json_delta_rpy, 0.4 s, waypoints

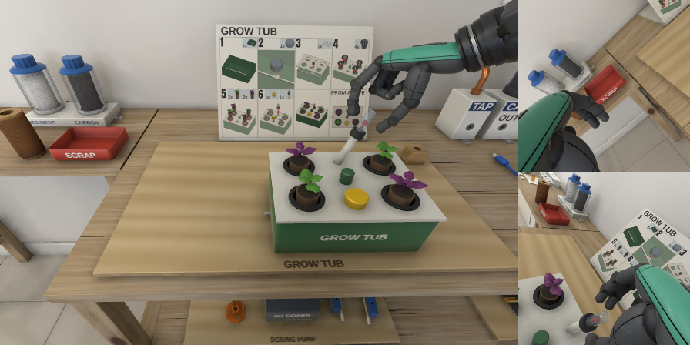R 536 -230 199, 2 30 -95, 78 59 20, 38, tips 15 21 124, 24 73 125, 6 73 126, -10 40 66, -22 39 59. L 458 381 232, 0 1 -100, -99 17 0, 68, tips 15 -5 124, 24 -88 126, 6 -88 125, -10 -40 66, -22 -39 59. Base. Head -6 29. Camera 174 -9 389, 77 -9 -64, -10 -100 2

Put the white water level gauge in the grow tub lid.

{"right": {"position": {"x": 0.6, "y": 8.2, "z": -24.9}, "rotation": {"roll": 0.1, "pitch": -0.2, "yaw": -0.1}, "grip": 0.27, "thumb": {"thumb_x": 0.1, "thumb_y": 6.4, "thumb_z": 0.0}, "index": {"index_x": 0.0, "index_y": -5.1, "index_z": 0.0}, "middle": {"middle_x": 0.0, "middle_y": -7.4, "middle_z": 0.0}, "ring": {"ring_x": -0.1, "ring_y": 0.0, "ring_z": -0.8}, "little": {"little_x": 0.5, "little_y": 0.0, "little_z": -0.6}}, "left": {"position": {"x": -0.1, "y": -0.3, "z": 0.2}, "thumb": {"thumb_x": 0.0, "thumb_y": -0.4, "thumb_z": 0.0}, "index": {"index_x": 0.0, "index_y": -0.2, "index_z": 0.0}, "middle": {"middle_x": -0.1, "middle_y": 0.6, "middle_z": 0.0}, "ring": {"ring_x": 0.0, "ring_y": 0.1, "ring_z": 0.0}, "little": {"little_x": 0.3, "little_y": 0.0, "little_z": 0.0}}, "base": {"forward": 0.0, "left": 0.2, "turn_left": 0.0}, "head": {"pan": 0.1, "tilt": 0.0}}
